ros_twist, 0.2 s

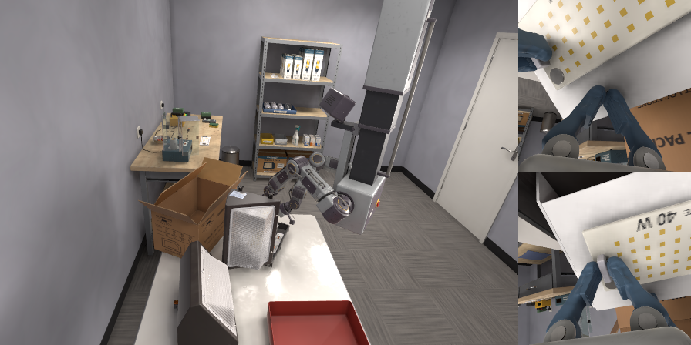R 433 30 130, 66 14 -74, -21 98 0, 7. L 488 84 172, 36 -8 -93, 60 78 17, 0. Base. Camera -230 1346 1123, 46 -77 -44, -84 -54 8

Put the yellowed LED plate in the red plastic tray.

right_twist: {linear: {x: -0.009, y: -0.002, z: 0.011}, angular: {x: 0.00, y: 0.00, z: 0.00}}
right_gripper: {position: 0.000}
left_twist: {linear: {x: 0.000, y: 0.000, z: 0.000}, angular: {x: 0.00, y: 0.00, z: 0.00}}
left_gripper: {position: 0.001}
cmd_vel: {linear: {x: 0.000, y: 0.000}, angular: {z: 0.00}}
